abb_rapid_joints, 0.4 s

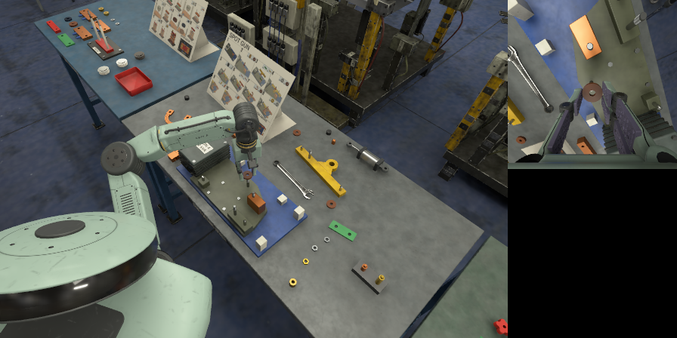R joints -44 109 76 102 -112 -99 -93, 688 -88 121, 0 0 -100, -51 86 0, 32. Torso joints 613. Base. Camera 39 -307 1005, 59 18 -79, 29 -96 0
MoveAbsJ [-43.8,108.6,75.5,101.7,-111.6,-99.5,-92.6], vmax, fine, tool0;
g_MoveTo 32.3;
Set_torso [612.5];
Set_base [0.0,0.0,0.0];

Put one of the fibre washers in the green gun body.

MoveAbsJ [-43.8,107.8,76.3,102.0,-110.6,-98.9,-92.5], vmax, fine, tool0;
g_MoveTo 21.5;
